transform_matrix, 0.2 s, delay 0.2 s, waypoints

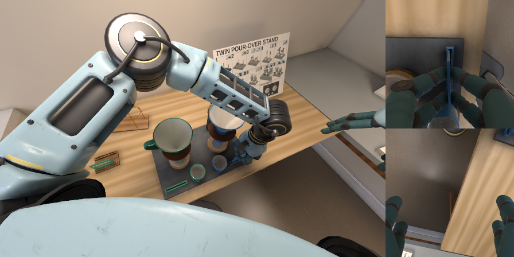R 362 -379 1021, 0 0 -100, 63 78 0, 112, tips 19 -66 131, 19 66 132, -19 66 132, -19 -66 131. L 344 -135 866, 0 0 -100, -83 -56 0, 0, tips 18 6 131, 19 -8 131, -19 -7 131, -19 7 131. Base. Head 12 57. Camera 121 11 1341, 53 11 -84, 20 -98 0
right matrix: -0.775 0.632 0.004 0.362 0.632 0.775 0.003 -0.379 -0.001 0.005 -1.000 1.021; gripper: 0.112; thumb: 0.019 -0.066 0.131; index: 0.019 0.066 0.132; middle: -0.019 0.066 0.132; ring: -0.019 -0.066 0.131
left matrix: 0.563 -0.827 -0.005 0.344 -0.827 -0.563 0.002 -0.135 -0.004 0.003 -1.000 0.866; gripper: 0.000; thumb: 0.018 0.006 0.131; index: 0.019 -0.008 0.131; middle: -0.019 -0.007 0.131; ring: -0.019 0.007 0.131
base: 0.000 0.000 0.000
head: 0.202 1.001

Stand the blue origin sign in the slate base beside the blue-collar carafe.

right matrix: -0.770 0.638 -0.004 0.362 0.638 0.770 -0.005 -0.379 0.000 -0.007 -1.000 1.021; gripper: 0.111; index: 0.019 0.065 0.132; middle: -0.019 0.065 0.132
left matrix: 0.537 -0.844 0.003 0.343 -0.844 -0.537 0.005 -0.134 -0.002 -0.005 -1.000 0.862; thumb: 0.018 -0.002 0.128; index: 0.019 0.004 0.124; middle: -0.019 0.006 0.125; ring: -0.019 -0.006 0.125
